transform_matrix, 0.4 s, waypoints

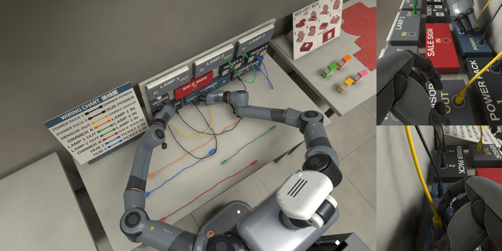R 720 -239 44, 79 -3 -61, 21 95 23, 9, tips 17 28 108, 25 64 109, 6 44 75, -13 40 67. L 719 23 189, 79 -11 -61, -3 98 -22, 9, tips 17 -29 108, 26 -64 109, 6 -44 75, -13 -40 67. Base. Camera 162 286 1279, 34 -26 -90, -60 -80 0
right matrix: -0.574 0.206 0.793 0.720 0.308 0.951 -0.025 -0.239 -0.759 0.230 -0.609 0.044; gripper: 0.009; thumb: 0.017 0.028 0.108; index: 0.025 0.064 0.109; middle: 0.006 0.044 0.075; ring: -0.013 0.040 0.067
left matrix: -0.616 -0.033 0.787 0.719 -0.190 0.976 -0.108 0.023 -0.765 -0.216 -0.607 0.189; gripper: 0.009; thumb: 0.017 -0.029 0.108; index: 0.026 -0.064 0.109; middle: 0.006 -0.044 0.075; ring: -0.013 -0.040 0.067
base: 0.000 0.000 0.000

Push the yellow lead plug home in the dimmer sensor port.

right matrix: -0.572 0.206 0.794 0.717 0.308 0.951 -0.025 -0.238 -0.760 0.230 -0.608 0.041; thumb: 0.018 0.029 0.108; index: 0.026 0.064 0.109; middle: 0.006 0.044 0.074
left ring: -0.013 -0.041 0.067
